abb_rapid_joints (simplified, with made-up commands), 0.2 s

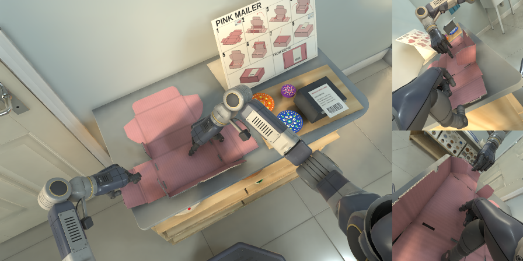R joints 22 44 -42 66 64 -86 -69, 530 -86 13, 1 1 -100, 5 100 1, 72, tips 15 -14 121, 15 102 125, 6 44 75, -10 40 66, -22 39 60. L joints 41 46 -46 62 80 -92 -83, 518 198 25, 2 -19 -98, -7 98 -19, 29, tips 16 -16 107, 16 -77 108, 6 -44 74, -10 -40 66, -22 -39 60. Torso joints 552. Base. Camera 166 83 915, 43 -17 -89, -46 -88 -6
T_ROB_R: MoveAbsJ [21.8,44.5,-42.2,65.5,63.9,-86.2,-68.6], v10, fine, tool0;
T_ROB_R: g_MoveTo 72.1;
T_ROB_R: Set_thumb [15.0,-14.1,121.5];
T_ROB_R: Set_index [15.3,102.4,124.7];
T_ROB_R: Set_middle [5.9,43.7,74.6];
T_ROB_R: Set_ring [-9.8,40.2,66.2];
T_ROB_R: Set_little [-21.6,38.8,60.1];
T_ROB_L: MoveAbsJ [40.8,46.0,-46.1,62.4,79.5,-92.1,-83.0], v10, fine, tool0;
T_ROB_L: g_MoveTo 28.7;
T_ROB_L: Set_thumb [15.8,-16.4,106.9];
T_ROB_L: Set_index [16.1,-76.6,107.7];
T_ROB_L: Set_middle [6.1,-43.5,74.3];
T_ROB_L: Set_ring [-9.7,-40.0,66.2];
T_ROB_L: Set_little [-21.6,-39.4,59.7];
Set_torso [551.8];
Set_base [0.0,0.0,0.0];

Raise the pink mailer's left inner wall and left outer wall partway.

T_ROB_R: MoveAbsJ [21.4,43.9,-42.6,63.9,63.4,-85.4,-69.7], v40, fine, tool0;
T_ROB_R: g_MoveTo 57.5;
T_ROB_R: Set_thumb [13.0,-7.8,122.7];
T_ROB_R: Set_index [16.3,91.0,126.6];
T_ROB_R: Set_middle [6.3,43.8,74.6];
T_ROB_R: Set_ring [-9.8,40.3,66.3];
T_ROB_R: Set_little [-21.4,38.8,60.1];
T_ROB_L: MoveAbsJ [40.2,46.3,-46.0,63.3,79.8,-92.2,-81.4], v40, fine, tool0;
T_ROB_L: g_MoveTo 25.9;
T_ROB_L: Set_thumb [15.8,-19.4,105.9];
T_ROB_L: Set_index [16.0,-76.0,107.2];
T_ROB_L: Set_middle [6.1,-43.5,74.7];
T_ROB_L: Set_ring [-9.8,-40.1,66.4];
T_ROB_L: Set_little [-21.2,-39.4,59.1];
Set_torso [550.8];
